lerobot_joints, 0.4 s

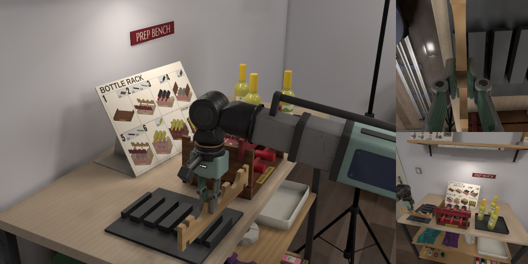R joints -5 99 62 62 0 -98 97, 626 46 110, 0 0 -100, 100 -4 0, 12. Torso joints 612. Camera 244 817 642, 43 -82 -38, -88 -47 0
{"j1.pos": -4.6, "j2.pos": 98.5, "j3.pos": 61.7, "j4.pos": 61.7, "j5.pos": -0.1, "j6.pos": -98.4, "j7.pos": 96.8, "grip.pos": 12, "t1.pos": 611.6}

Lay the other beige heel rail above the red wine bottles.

{"j1.pos": -0.3, "j2.pos": 107.3, "j3.pos": 66.6, "j4.pos": 66.6, "j5.pos": -2.4, "j6.pos": -107.7, "j7.pos": 96.9, "grip.pos": 0, "t1.pos": 611.6}
